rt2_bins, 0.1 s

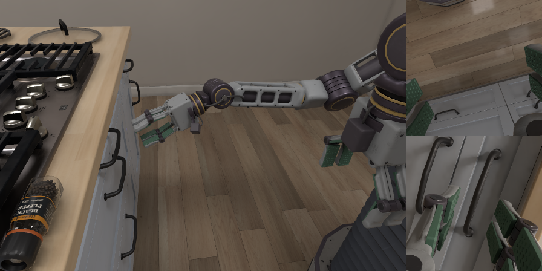R 851 -276 59, 91 24 -34, 33 5 94, 45. L 502 79 171, 0 0 -100, 0 100 0, 112. Camera 788 336 487, -13 -80 -59, -99 14 3

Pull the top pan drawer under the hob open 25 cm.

0 131 129 127 130 128 127 152 128 128 128 128 128 128 0
